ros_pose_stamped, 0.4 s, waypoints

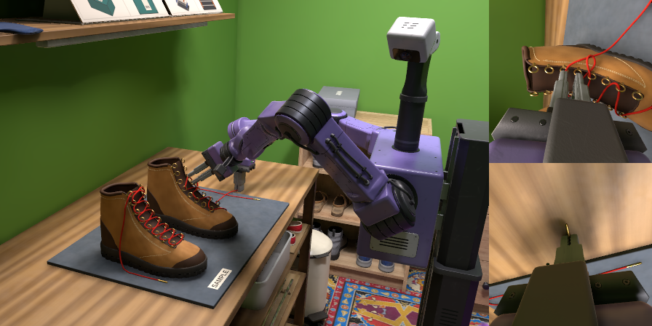R 579 -234 12, 0 0 -100, -99 17 0, 3. L 606 79 160, 79 -2 -61, -61 2 -79, 12. Base. Camera 58 1267 671, 30 -89 -34, -94 -33 4
right_pose: {position: {x: 0.5794, y: -0.2339, z: 0.0120}, orientation: {x: 0.646, y: -0.764, z: 0.002, w: 0.000}}
right_gripper: {position: 0.0031}
left_pose: {position: {x: 0.6055, y: 0.0790, z: 0.1605}, orientation: {x: -0.624, y: 0.643, z: -0.318, w: 0.309}}
left_gripper: {position: 0.0121}
base: {forward: 0.0000, left: 0.0000, turn_left: 0.000}

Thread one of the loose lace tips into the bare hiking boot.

right_pose: {position: {x: 0.5782, y: -0.2366, z: 0.0400}, orientation: {x: 0.645, y: -0.764, z: 0.002, w: 0.000}}
right_gripper: {position: 0.0000}
left_pose: {position: {x: 0.6056, y: 0.0791, z: 0.1603}, orientation: {x: -0.624, y: 0.643, z: -0.317, w: 0.309}}
base: {forward: 0.0000, left: 0.0000, turn_left: -0.001}
